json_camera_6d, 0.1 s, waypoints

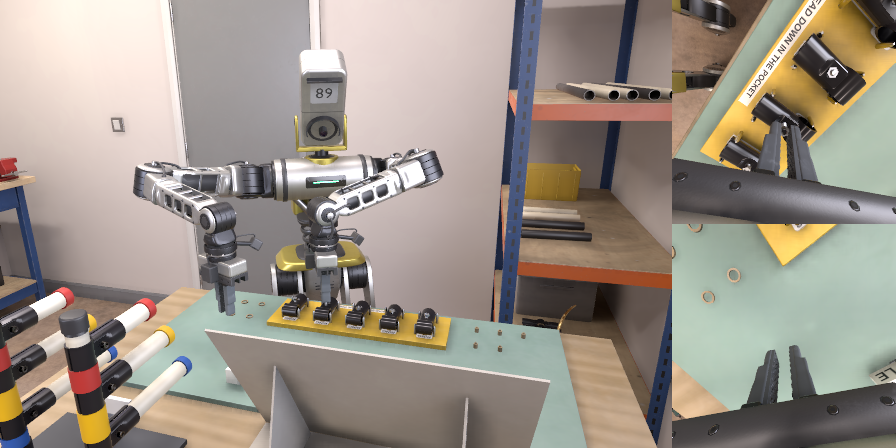R -243 186 1089, 2 96 29, 77 17 -61, 14. L -25 171 1169, 2 96 29, 14 28 -95, 9. Base. Camera 582, -2 -96 -29
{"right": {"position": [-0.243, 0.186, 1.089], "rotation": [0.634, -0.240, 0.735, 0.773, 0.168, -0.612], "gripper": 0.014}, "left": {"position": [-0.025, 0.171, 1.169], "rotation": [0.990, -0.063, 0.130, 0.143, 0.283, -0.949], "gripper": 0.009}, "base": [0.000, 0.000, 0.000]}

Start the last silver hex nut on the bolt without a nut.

{"right": {"position": [-0.243, 0.186, 1.089], "rotation": [0.638, -0.240, 0.732, 0.770, 0.169, -0.616], "gripper": 0.014}, "left": {"position": [-0.025, 0.173, 1.170], "rotation": [0.991, -0.058, 0.119, 0.131, 0.286, -0.949], "gripper": 0.000}, "base": [0.000, 0.000, 0.001]}
